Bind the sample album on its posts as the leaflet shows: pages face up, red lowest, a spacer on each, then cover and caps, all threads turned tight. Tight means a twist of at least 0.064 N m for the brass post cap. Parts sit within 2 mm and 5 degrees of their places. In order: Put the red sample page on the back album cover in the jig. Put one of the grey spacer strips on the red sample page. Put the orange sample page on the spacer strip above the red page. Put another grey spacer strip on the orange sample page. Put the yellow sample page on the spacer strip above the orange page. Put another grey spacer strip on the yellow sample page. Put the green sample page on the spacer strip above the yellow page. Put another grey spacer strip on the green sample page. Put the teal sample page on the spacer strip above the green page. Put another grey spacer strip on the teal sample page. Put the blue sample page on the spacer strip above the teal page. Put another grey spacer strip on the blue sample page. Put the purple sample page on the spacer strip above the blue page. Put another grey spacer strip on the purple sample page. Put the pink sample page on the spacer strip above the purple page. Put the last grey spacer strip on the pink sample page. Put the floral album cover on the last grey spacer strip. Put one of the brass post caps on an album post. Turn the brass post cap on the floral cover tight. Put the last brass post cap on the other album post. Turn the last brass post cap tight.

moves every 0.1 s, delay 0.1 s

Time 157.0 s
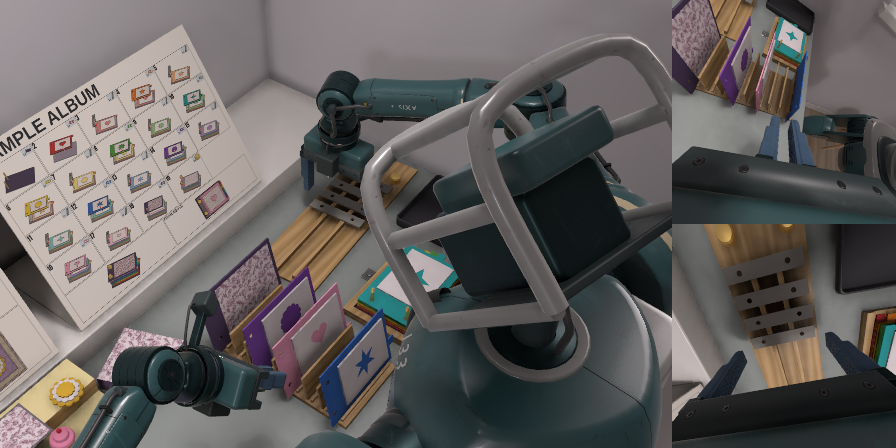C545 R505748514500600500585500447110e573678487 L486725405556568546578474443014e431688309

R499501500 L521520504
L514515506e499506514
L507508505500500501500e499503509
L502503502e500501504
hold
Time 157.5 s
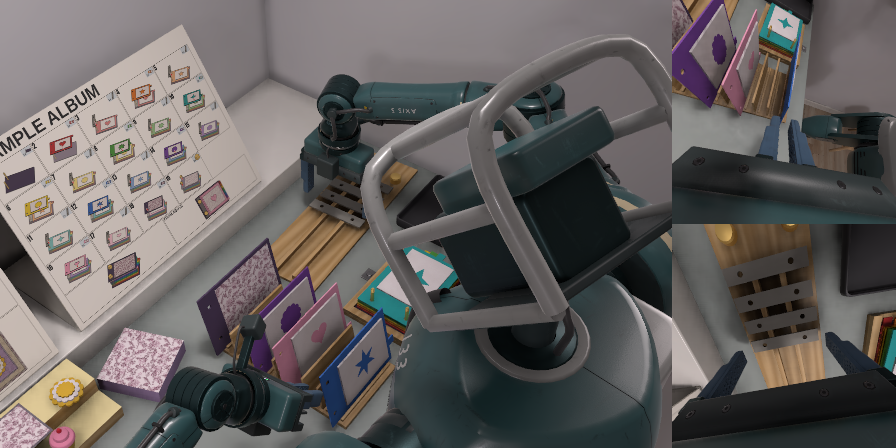C545 R505749515500600500585500447110e573678487 L495734406554569548579479442014e431693314

hold
hold
L504506503500501500500
R500501500 L509512506
R500509500 L512515509500501500500
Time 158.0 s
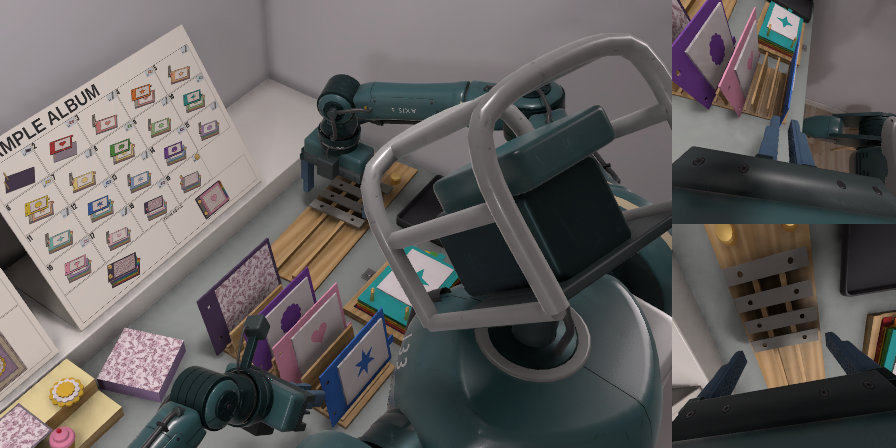C545 R505749515500600500585500447110e573678487 L497736407554570547578479441014e431694315

R500516499 L512515510
R500518499 L511513509
R500515500 L508511507
R500509500 L505506504
R500503500
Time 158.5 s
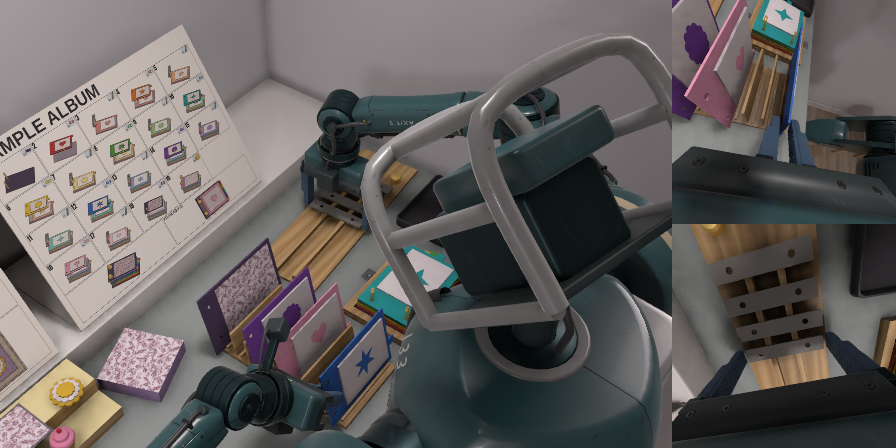C545 R505756515500600500585500447110e572681486 L502743411554570547578479441014e433700323

hold
R500500500500500500486 L499500500500500500486
hold
hold
hold
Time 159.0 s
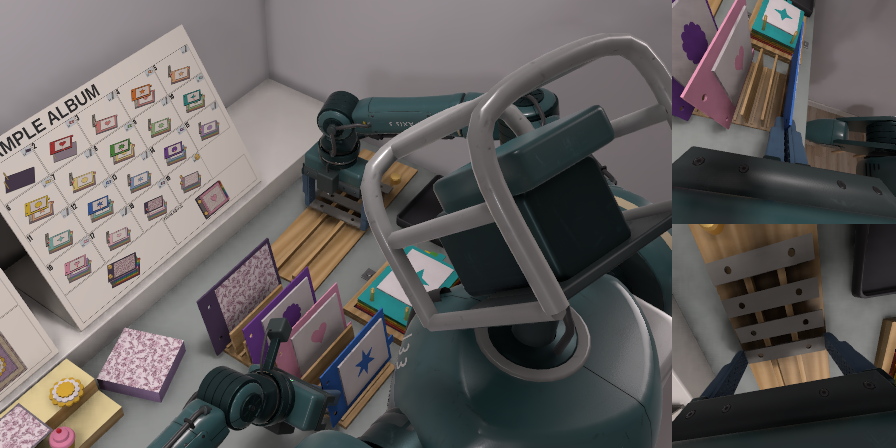C545 R505756515500600500585500447104e572681486 L502743411554570547578479441002e433700323

hold
hold
hold
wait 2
R500489500 L495489496
R501478498 L489477492
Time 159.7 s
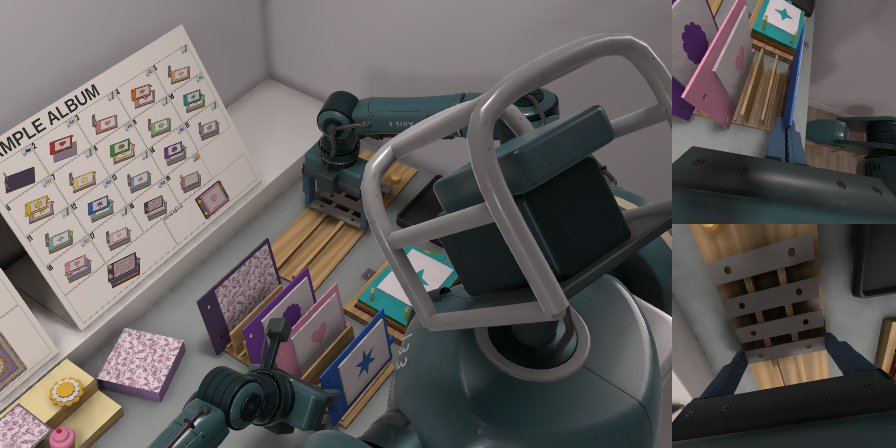C545 R505756515500600500585500447104e572681486 L502743411554570547578479441002e433700323

R503468490 L482465488
R506466480500501499500 L478456486
R510473468500502499500 L476452485
R513485458499502500500 L475453486
R516494453499502500500 L472459494498500497500
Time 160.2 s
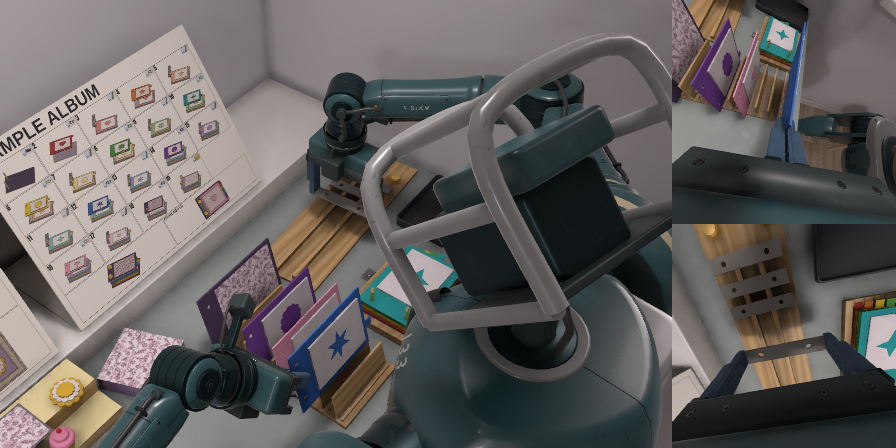C545 R509741502500600501583500445104e582675488 L490719404554570547578479441002e430686310

R516496452499502499500e519494500 L468468505496499494500
R517497452 L465484521493497490500e496495516
R517498453499501499500 L464500533491496487500e496503531
R518499453500502500500 L464507539490496487500e497508540
R518500452 L466509538490496488500e499510540
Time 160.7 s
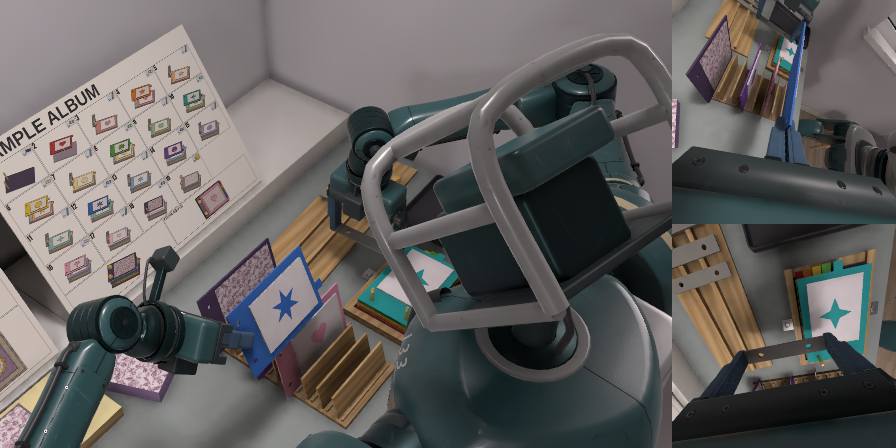C545 R517739479500600500582500443104e590672487 L473712413563565541575460447002e429684315

R517501454 L473507530492497490500e500506533
R516503458499501499500 L481505521495497493500
R512508469 L490503511498498497500
R507510481
R503508491
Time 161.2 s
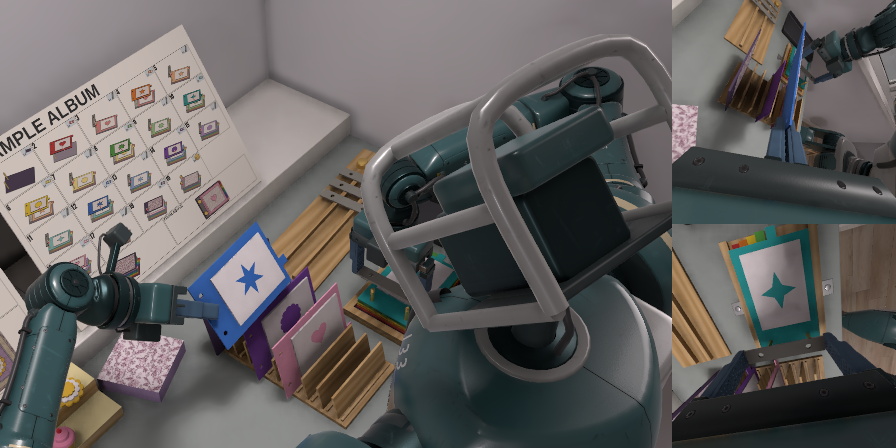C545 R525741458501600500581500441104e592674487 L463715425570560538571445455002e429687330

hold
hold
hold
R499504501
R499508501500501501500
R500509501
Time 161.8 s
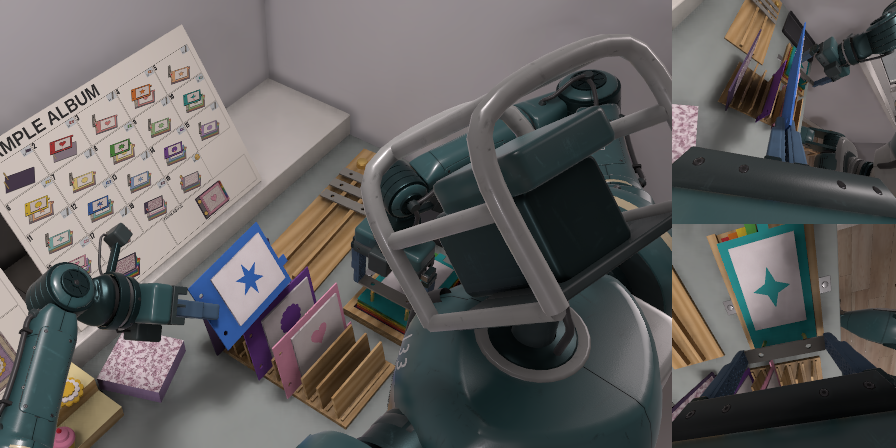C545 R525743457501600500581500441104e592675487 L463715425570561538571446455002e429687330

R501508501
R500508500
R500508500
R500505500
hold
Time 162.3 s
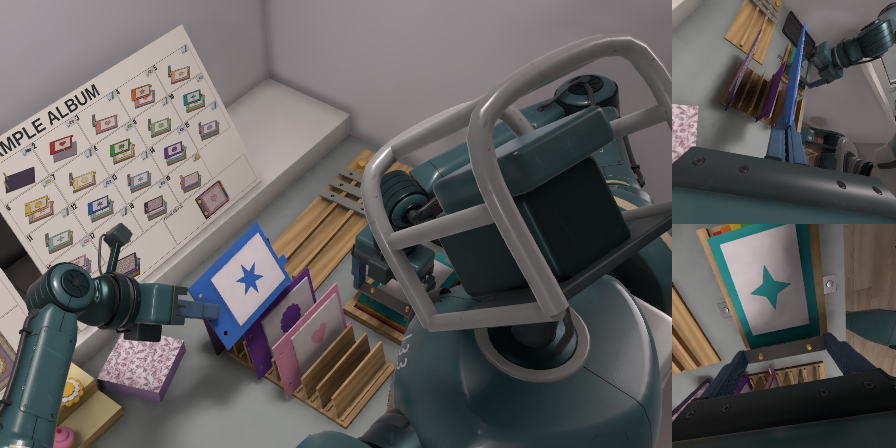C545 R525748457500600500580500441104e592677487 L463715425570561538571446455002e429687330

hold
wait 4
R500507500
R500512500500500500510
R500510500
hold
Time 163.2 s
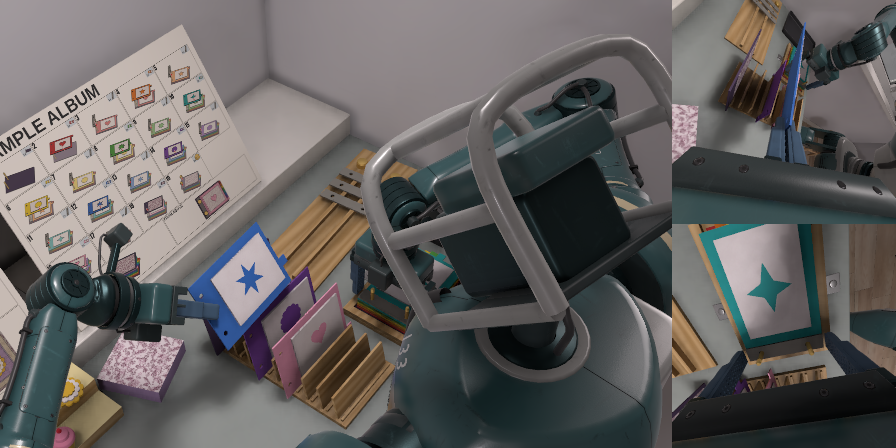C545 R525751457500600500580500441110e592678487 L463715425570561538571446455002e429687330

hold
R500498500
R500487500
R500474500 L501500502499500499500
R498460500501499501500 L506501508498499497500
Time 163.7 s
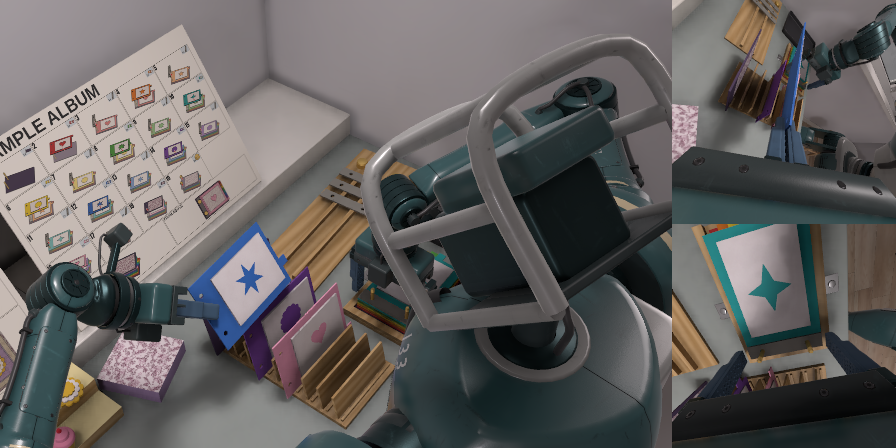C545 R525748457500600500580500441110e592678487 L463715425570560538571445456002e429687330

R495450501501499502500 L513502517496498494500
R488447503502498505500 L521504527493497491500
R481449506502496508500 L527504535491497488500
R471456509503494512500 L529505539490496487500e512507543
R463464511505494516500 L529505540490496487500e515506542
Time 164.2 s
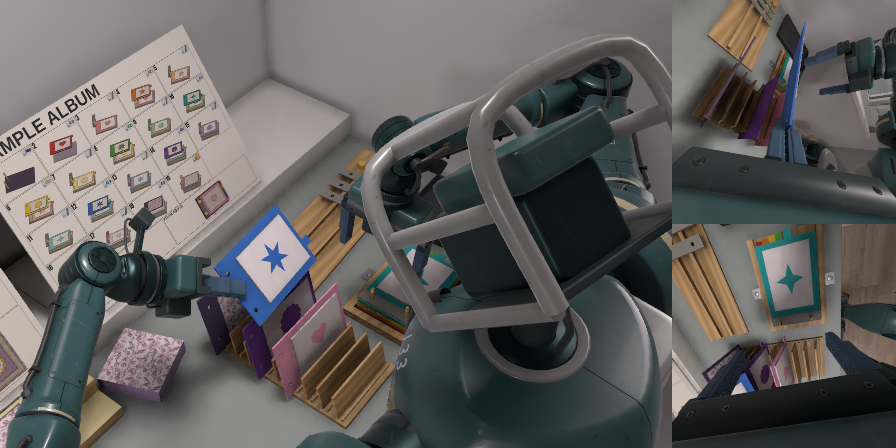C545 R516720460487599504583513445110e593668487 L474717440579552533561428468002e433691347

R459473511505494517500 L529504540490496487500e519508542
R460481511505494516500 L530504539490496486500e522509541
R467494509504495512500e493499501 L529504539490495486500e525508539
R477505506502497508500 L527504537491495488500
R488506503501499504500 L522503529493496491500
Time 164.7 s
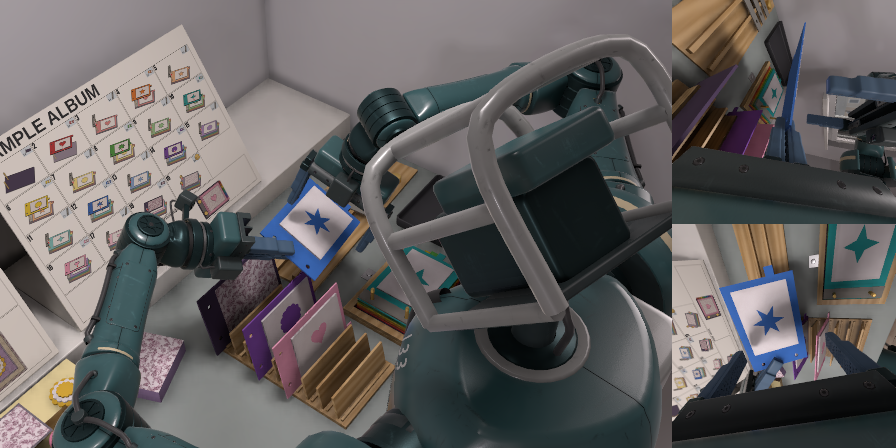C545 R499712464464593509582536455110e589666487 L488719459587539531545412485002e442694366

R496503501 L515502520496498493500
L507501510498499496500
hold
hold
hold
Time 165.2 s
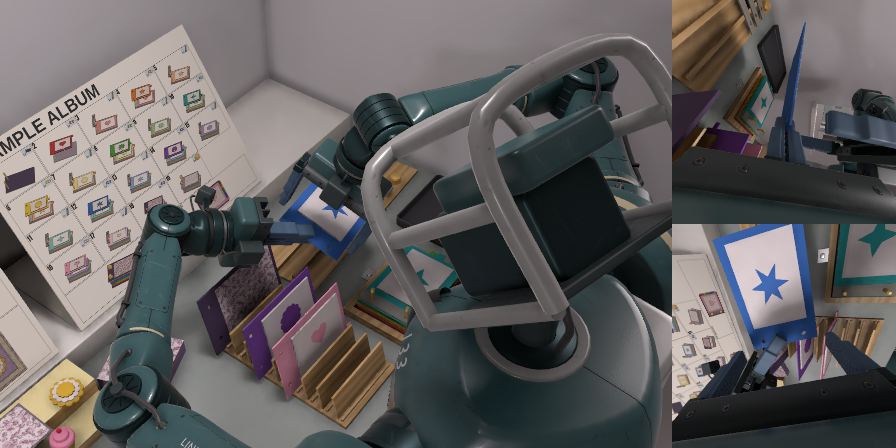C545 R497713465462592509581538455110e588667487 L494719466589533531537408492002e450696375

R498506502
R496512503
R495514502
R495514502501499501500
R496512502
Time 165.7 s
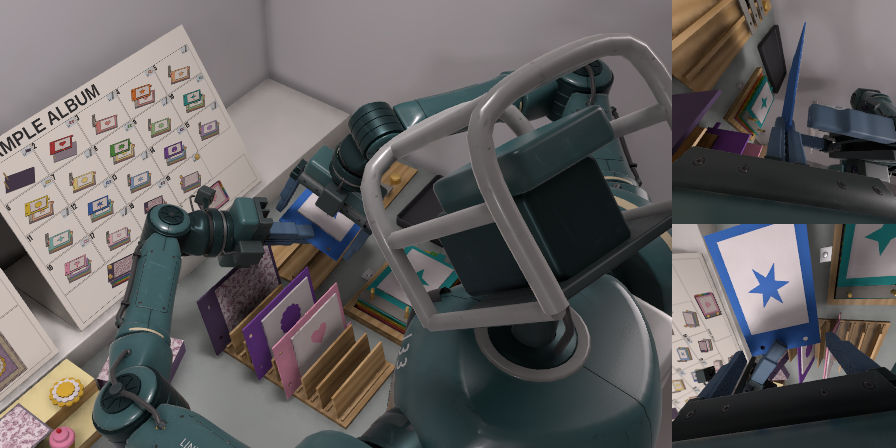C545 R495719466462592509581538456110e586669488 L494719466589533531538408492002e450696375

R496510501500500500500
hold
R499502500
hold
R500500500500500500486
hold
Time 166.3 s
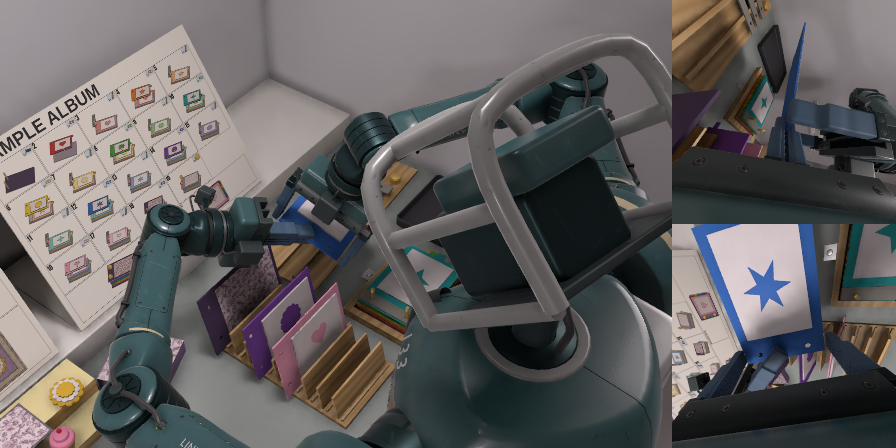C545 R494722466462592509581538456110e585670488 L494719466589533531538408492002e450696375

hold
hold
L500500500500500500512
hold
hold
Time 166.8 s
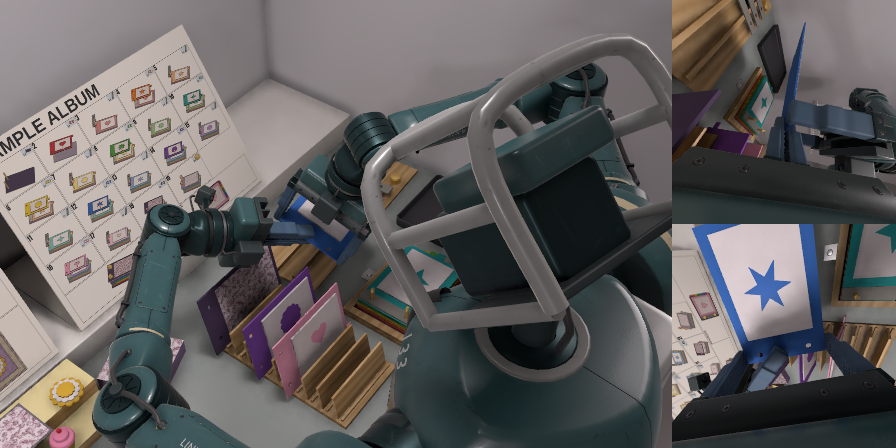C545 R494722466462592509581538456104e585670488 L494719466589533531538408492008e450696375

hold
L494498498
L485494495
L473491490501500501500
L464489485502501503500
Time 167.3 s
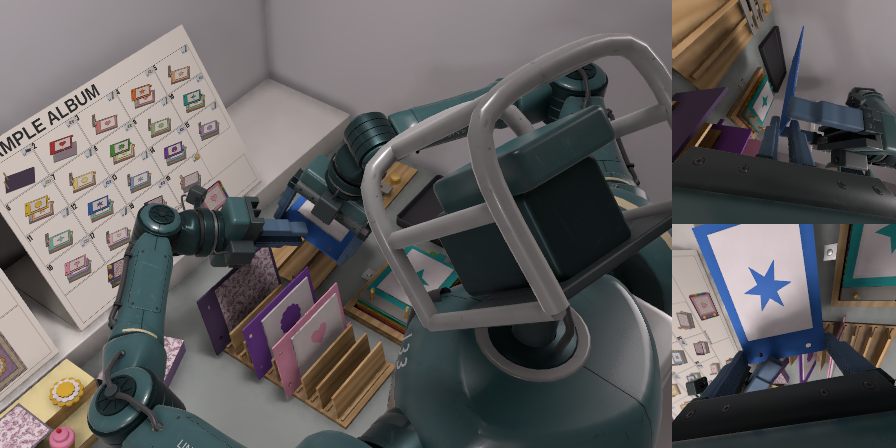C545 R494722466462592509581538456104e585670488 L489718465589533531538408491014e449695374

R505501499500501499500 L460490480504502506500e482487483
R512503497499502496500 L461495477508503510500e480487479
R522508494497503492500 L464499476510504513500
R531516491496504488500 L465500476510504514500
R538523488496505486500 L465500477510504514500
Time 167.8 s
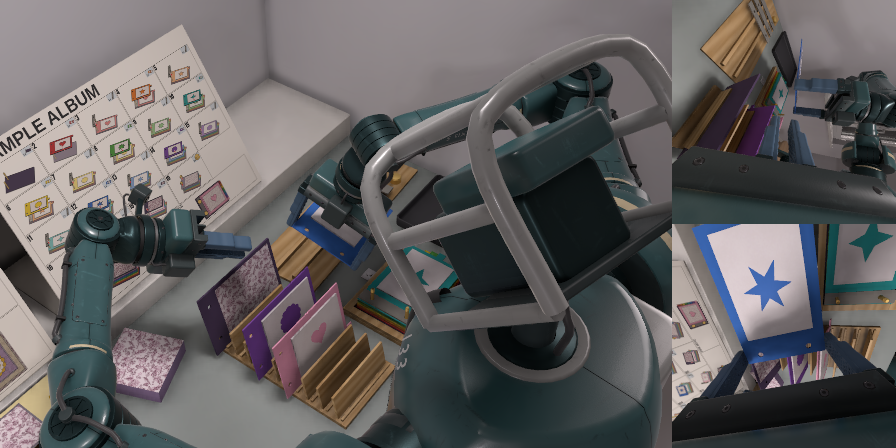C545 R503725464472596507583528451104e588671487 L467715452583545532554419476014e438689362

R541525488495506485500 L465500477511504514500
R540525488495506485500 L466500476510504514500
R537527488496505486500e506504499 L466499477510504514500e488490475
R529525491497504489500 L470499481509504512500
R518521495498503493500 L478500486506503509500
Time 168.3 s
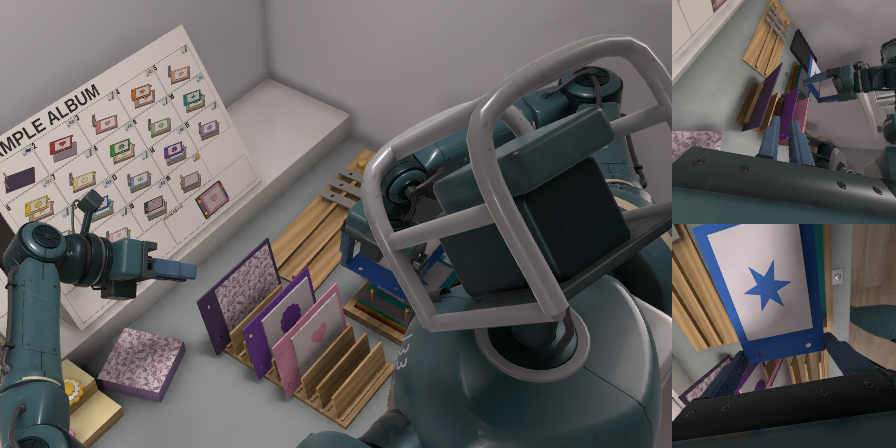C545 R522739457497600501581503442104e592674487 L449714440572558537569441458014e432685349

R509514498499501496500 L488500491503502505500
R503506499 L494500496
L499500499501500500500
hold
hold
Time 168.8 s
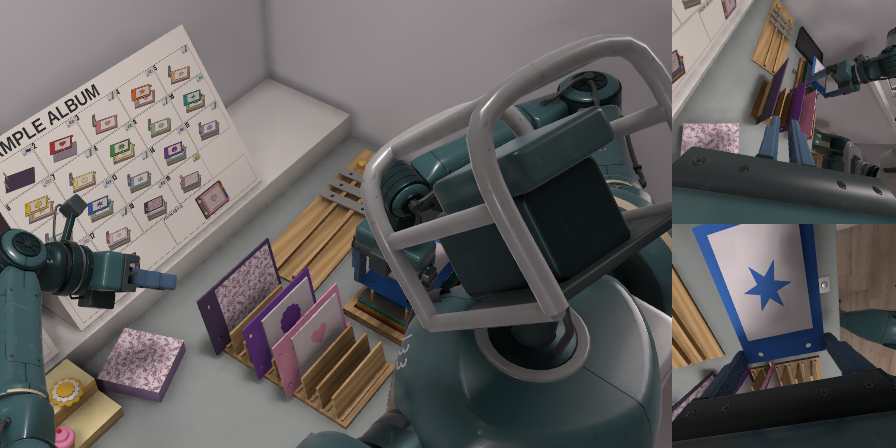C545 R525742457500600500581500441104e592675487 L446715438570560538571446455014e431685346

R499504500
R499509500501500500500
R500510500
R500508501
R500507501
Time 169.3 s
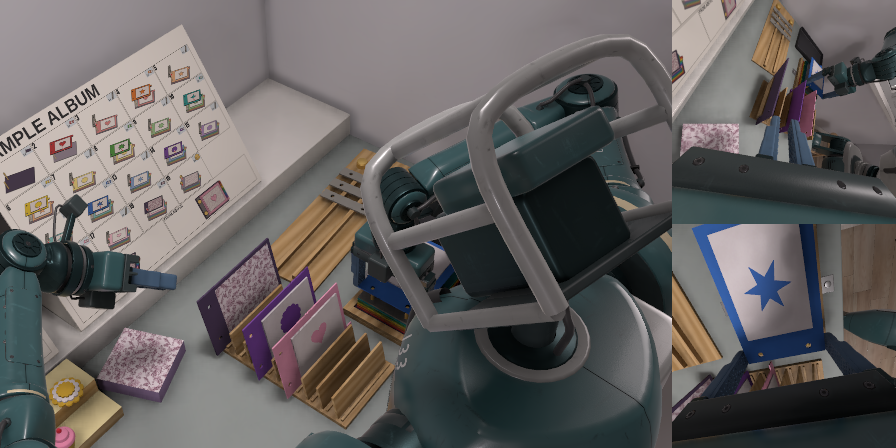C545 R525746457500600501581500441104e592676487 L446715438570560538571445455014e431685346

R500507500
R500505500
hold
hold
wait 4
R500505500
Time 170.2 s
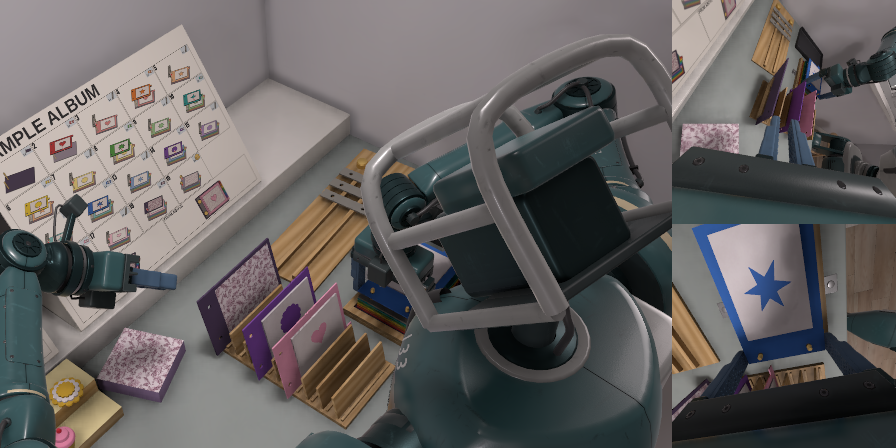C545 R525748457500600501581500441104e591678487 L446715438570560538571445455014e431685347

R500509500500500500510
R500507500
hold
hold
R500498500
R500489500
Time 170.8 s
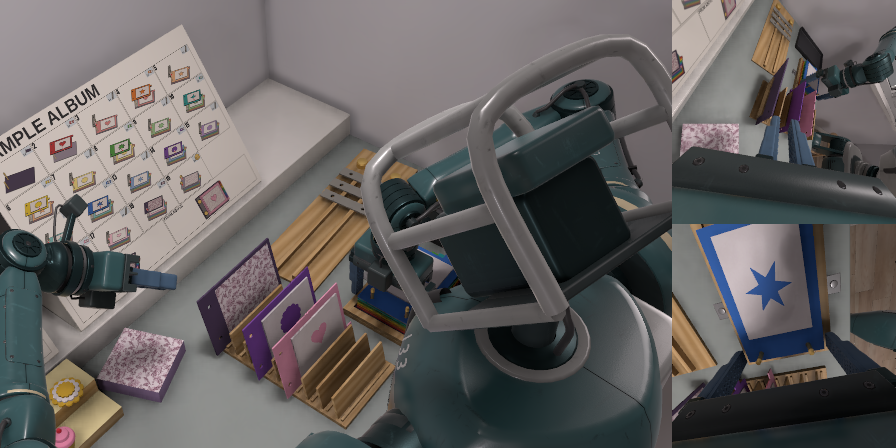C545 R525751457500600501581500441110e591679487 L446715438570560538571445455014e431685347

R499479502
R496475515
R492478530
R488488542500499500500
R486497548
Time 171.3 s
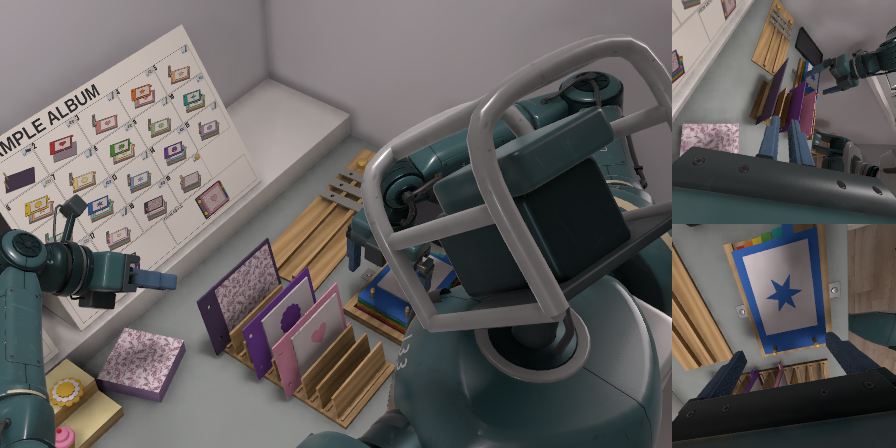C545 R523741463500600501581500441110e593675487 L446715438570560538571445455014e431685347

R485501551500499500500e493497501
R485501552500499501500e492497501
R485501552500498501500e489499501
R487502551e485500502 L501501499500500501500
R487503552500498500500 L505505494502501503500
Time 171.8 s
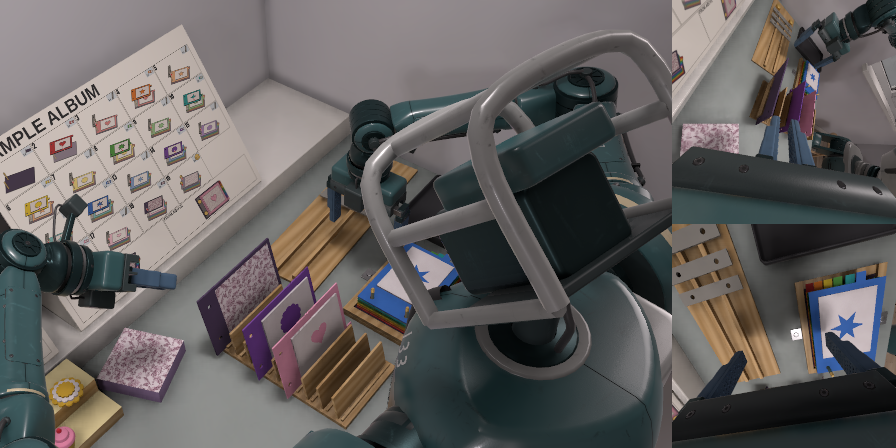C545 R515741493500600500583500444110e588673487 L446714438570560538571446455014e431685346

R489503553 L510508488504502506500e496505479
R491506550500498500500 L517511480507502509500e494500468
R493512545501498501500 L523517474509503512500e495504461
R495517532 L526521474510504513500
R497518518501499500500 L528522478510504512500
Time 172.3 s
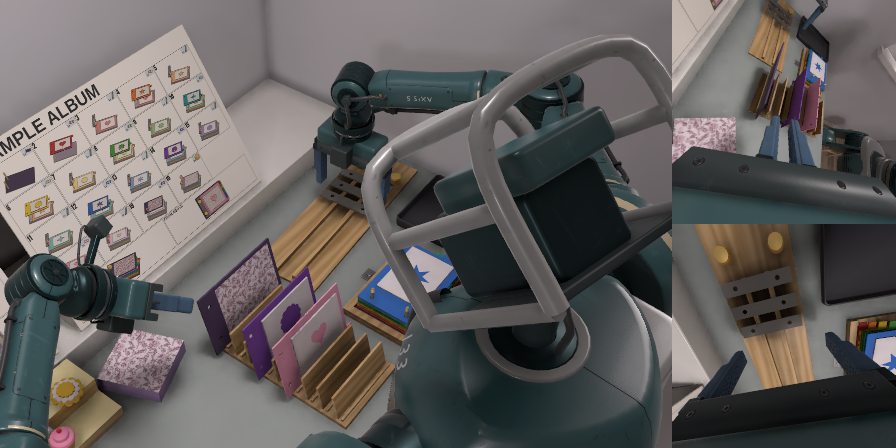C545 R510745519500600500584500446110e576676487 L454721429562566542576463447014e429688329

R499512507 L528525487507503509500
L526526497505502506500
L521522504503502504500
L515516506
L508509505
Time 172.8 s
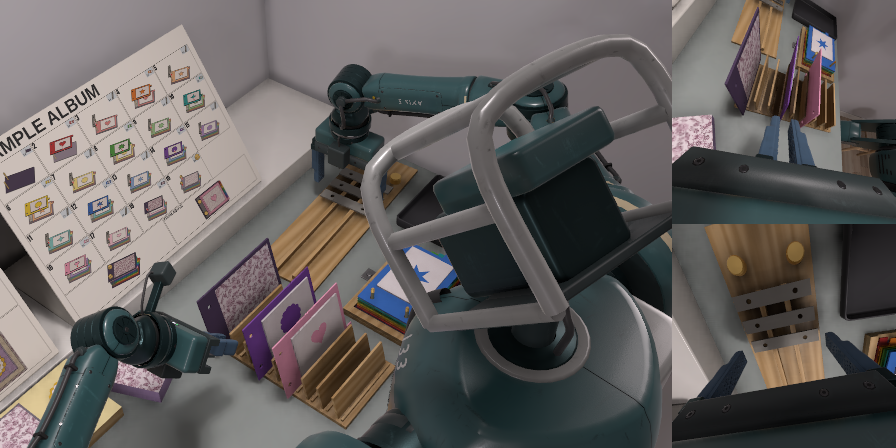C545 R510749522500600500585500447110e574677487 L468733425555569547578479440014e430693326

hold
hold
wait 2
L503506504
R500502500 L508512508
R500509499 L511515511e502505513
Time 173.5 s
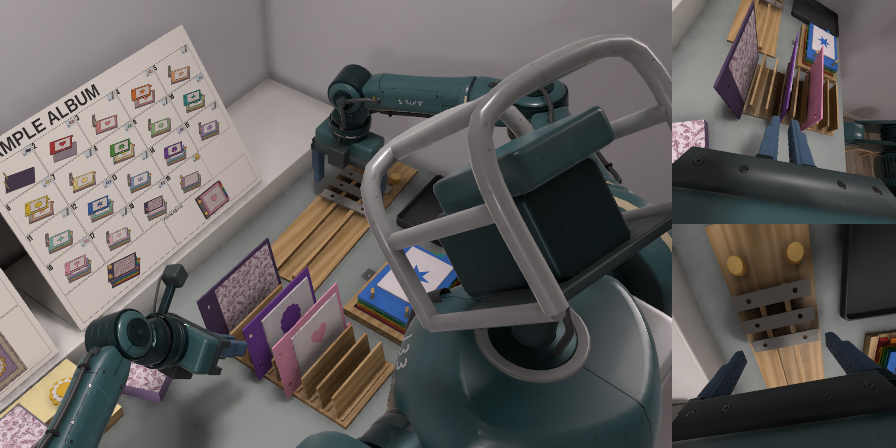C545 R510749522500600500585500447110e574677487 L470736427555569547578479440014e431695328

R500516499 L512515511
R500518499 L511514509
R500515499 L509512507
R500508499 L505507504
R500503500
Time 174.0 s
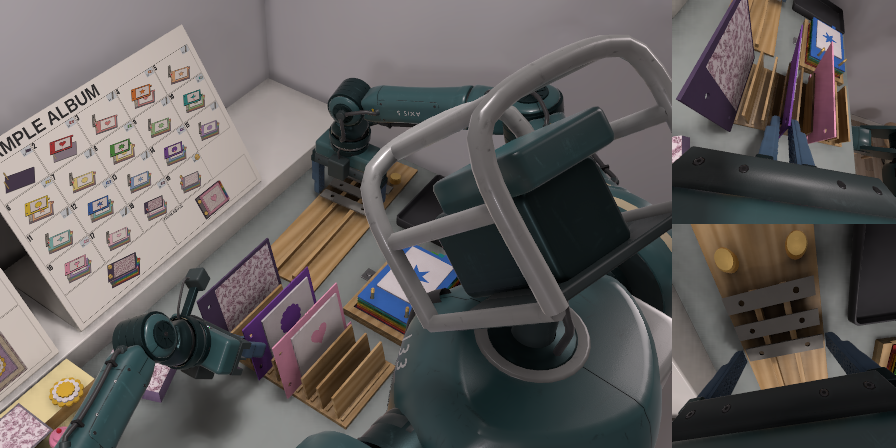C545 R510756521500600500585500447110e573681487 L475743432555569547578479440014e432698333

hold
hold
R500500500500500500486 L500499500500500500486
hold
L500500500
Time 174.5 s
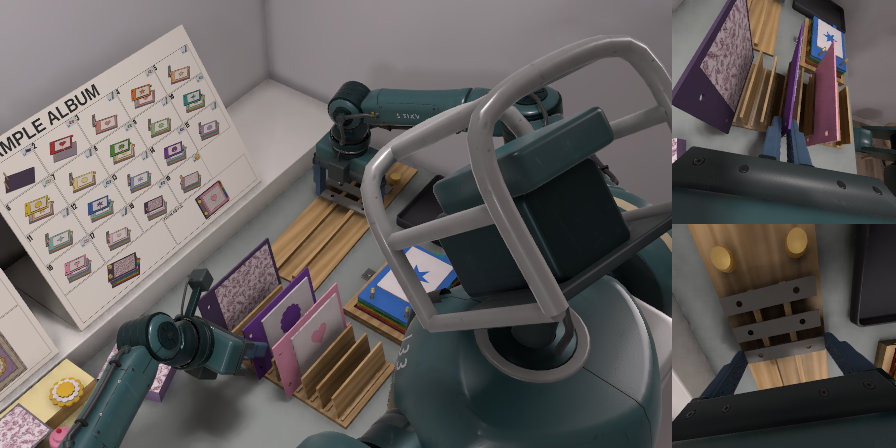C545 R510756521500600500585500447105e573681487 L475743432555569547578479441002e432698333

hold
hold
hold
hold
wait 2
R500488500 L495491497
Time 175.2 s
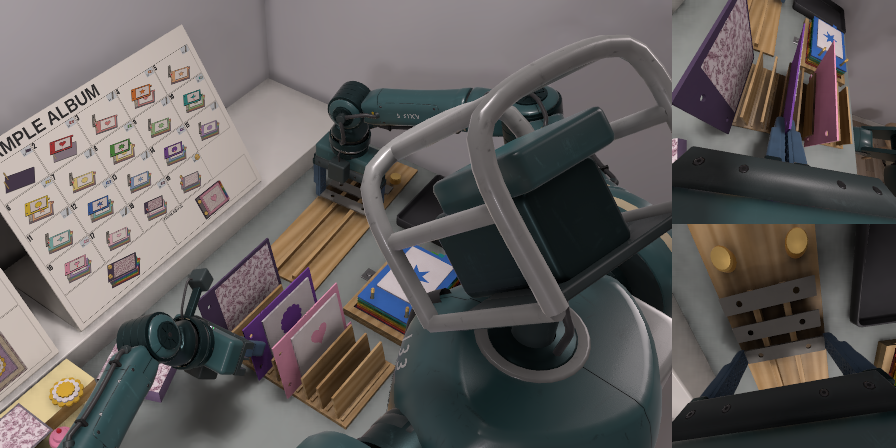C545 R510756521500600500585500447104e573681487 L475743432555569547578479441002e432698333

R500476498 L489479493
R502467487 L483466490
R504466475500501500500 L479459487
R506475462499502500500 L477455486e493476484
R508487452499503500500 L477455487
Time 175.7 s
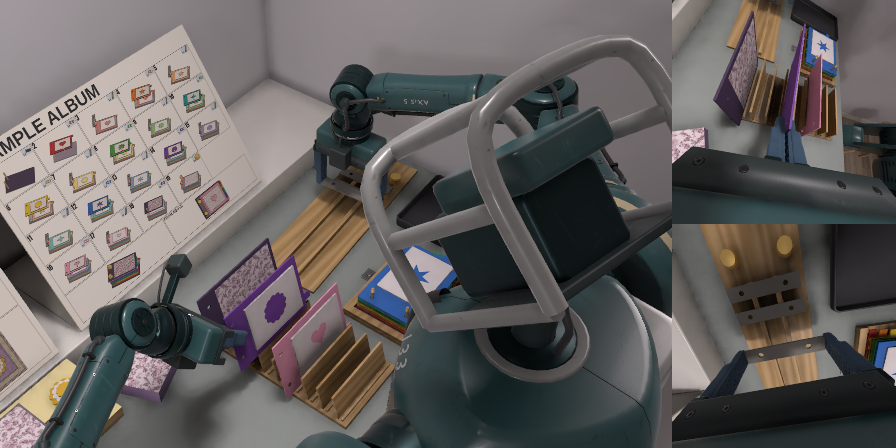C545 R510744516500600501584501446104e579675488 L469731428555570547578479441002e430692328

R511495448 L475457491498500498500
R513497447499502499500 L474463496496499495500
R513498448 L475480509493497491500
R513498448499501499500 L478498522491496488500
R515499448500501499500 L479508528490496486500
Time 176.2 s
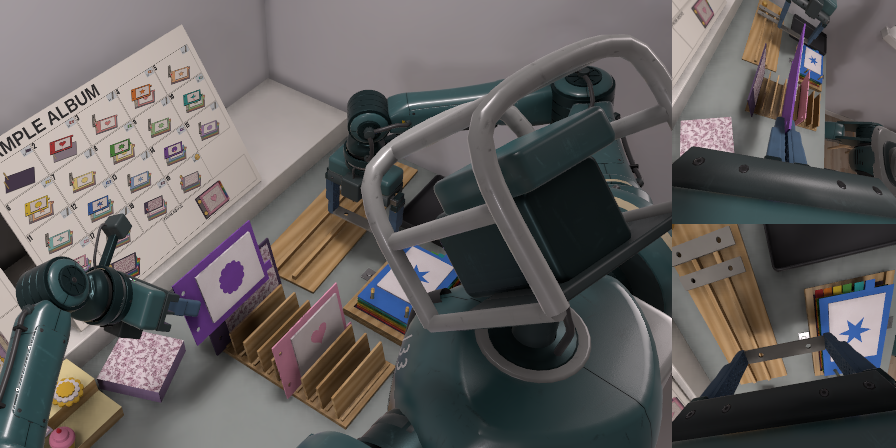C545 R516739489500600500582500443104e590673487 L455711425558568544577470444002e428683328

R516500448500502500500 L481509528490496487500
R515501449 L485507521492497490500
R514503453499501499500 L490505515494497493500
R510508465499501499500 L494503507
R506511478e495503500
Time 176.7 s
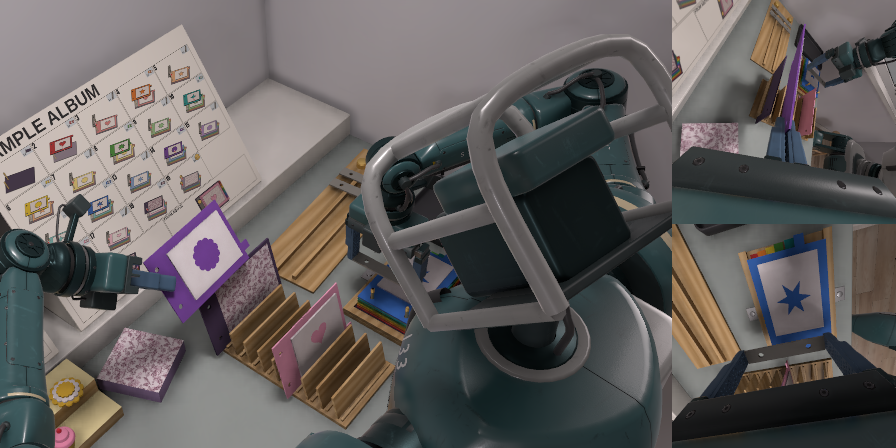C545 R523739463500600501581500441104e594674487 L446714438570561537571446455002e431686346

R503508490e497501500
R501503497e499499500 Le499498500
hold
hold
R500504500
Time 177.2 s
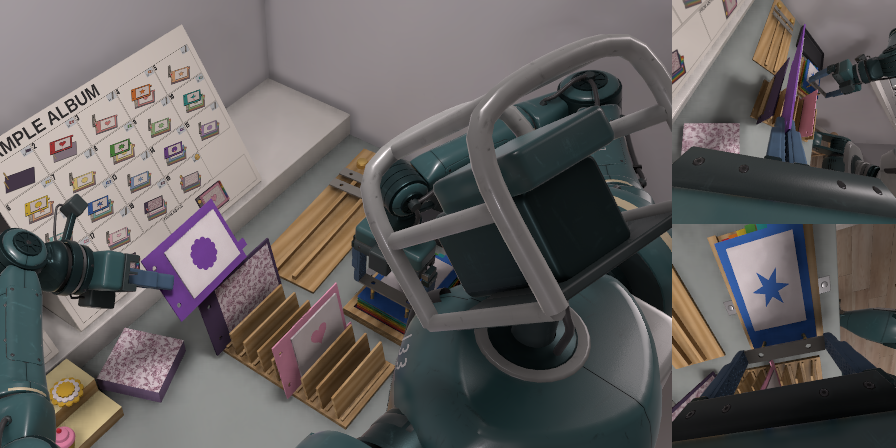C545 R525742457500600500581500441104e592675487 L446715438570561537571446456002e431685347

R500508501
R499509501
R500508500
R500508500
R500508500
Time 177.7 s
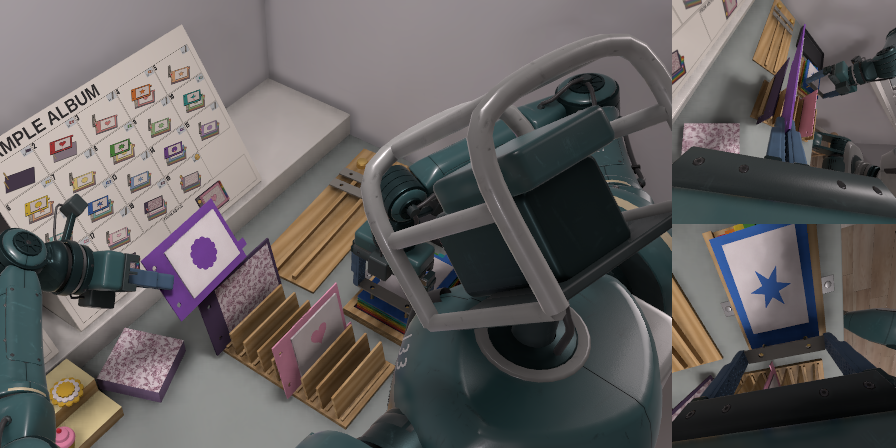C545 R525746457500600500581500441104e592676487 L446715438570561538571446456002e431685347

R500505500
R500504500
hold
L500500501
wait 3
R500501500
R500499500
R501500500
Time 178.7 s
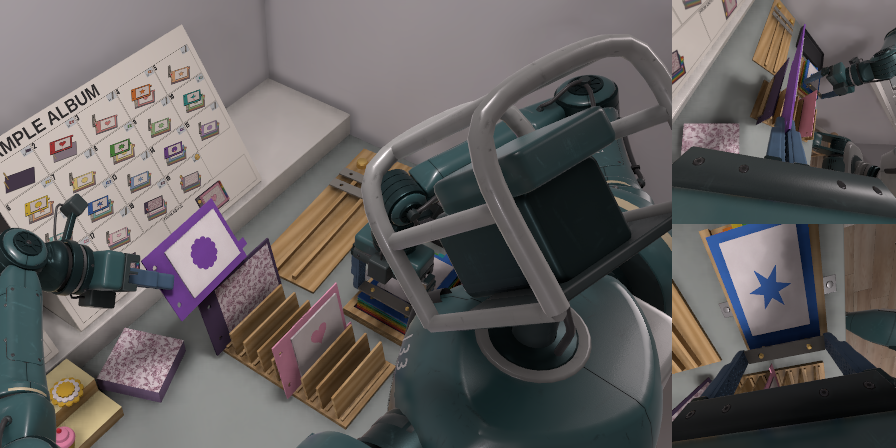C545 R525747457500600500581500441104e592677487 L446715438570561538571446456002e431685347

R501503499
hold
R500504499
R500504499499500499500
hold
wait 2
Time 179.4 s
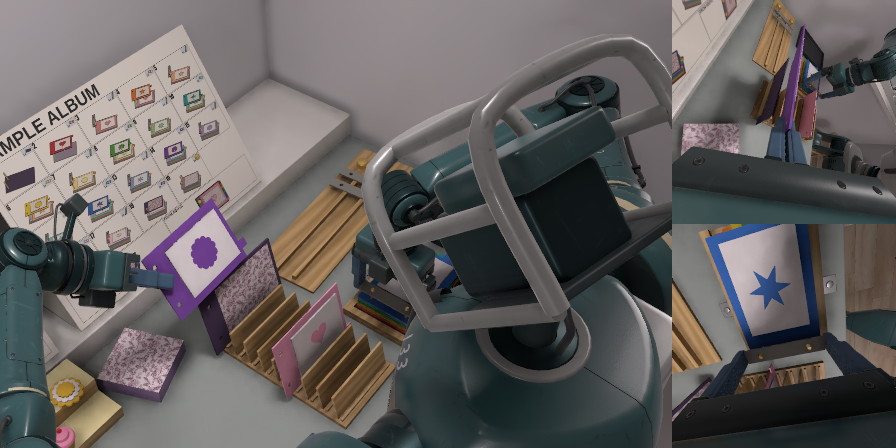C545 R525747457500600501580501441104e592677487 L446715438570561538571446456002e431685347

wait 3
R501501499
R501498499499499499500
R500500499
R499502499
R500504500
R500503500
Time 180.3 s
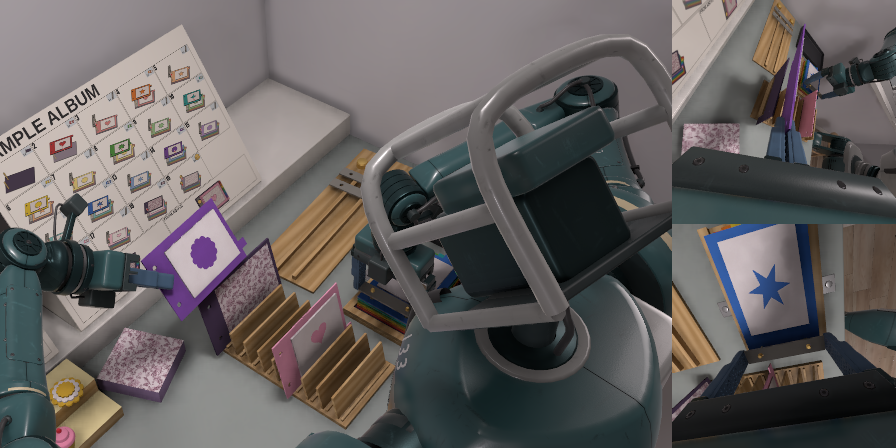C545 R525747457500600500581500441104e592677487 L446715438570561538571446456002e431685347

hold
hold
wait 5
R500504500
R500508500500500500510
R500507500
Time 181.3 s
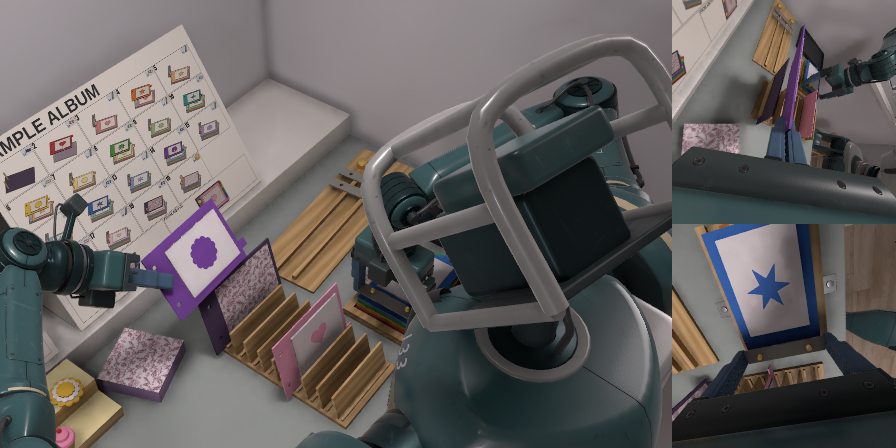C545 R525748457500600500581500441104e592678487 L446715438570561538571446456002e431685347

hold
hold
R500498500
R500488500
R500474500 L501500501500500499500
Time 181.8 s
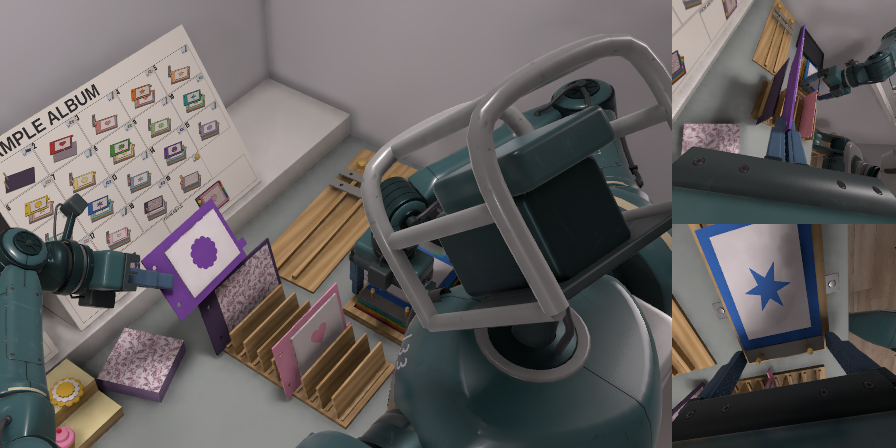C545 R525750457500600500581500441110e592678487 L446715438570561538571446456002e431685347

R498460501500500501500 L509501505498499497500
R494451501501499503500 L520502512496498494500
R487448504502497506500 L533503519493498491500
R480450507503496509500e498479500 L541504524491497488500e510506523
R471458509504495512500 L545505526490496487500e512507525
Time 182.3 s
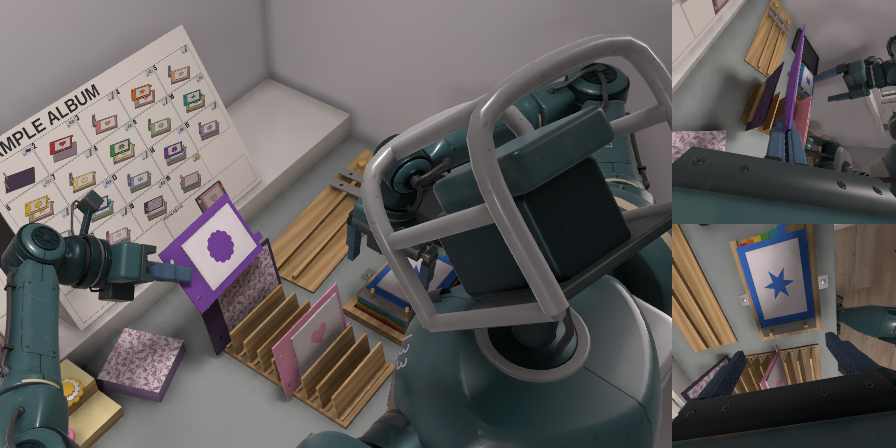C545 R522729458495600501582505443110e593671487 L454715443574557535567437461002e433687352

R463466510505494515500 L545505526490495486500e514510525
R460474512505494517500 L545505527490496486500e517510526
R461482512505494517500 L546505527490496486500
R469495510504496512500 L545504527491496487500
R477505506502497508500 L542503525491496488500
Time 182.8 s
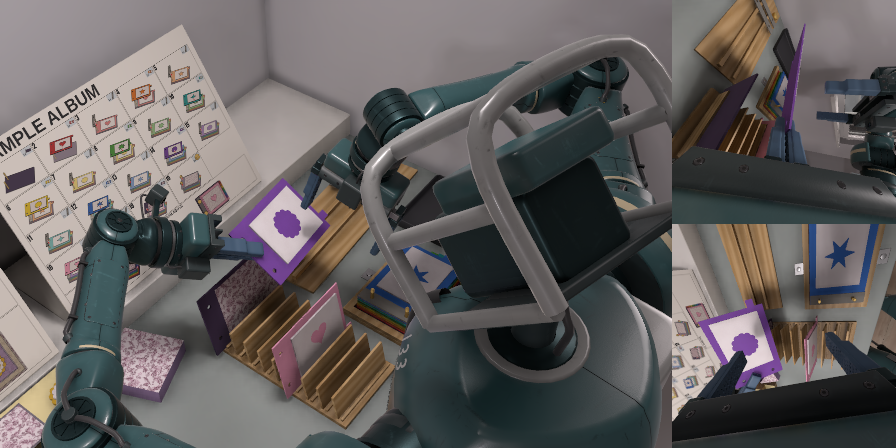C545 R503712463468595508582531453110e590665487 L478718457584543531551416479002e441692366

R488507503 L533503520493497490500
L523502514495498493500
L511501507
L503500502499499499500
hold
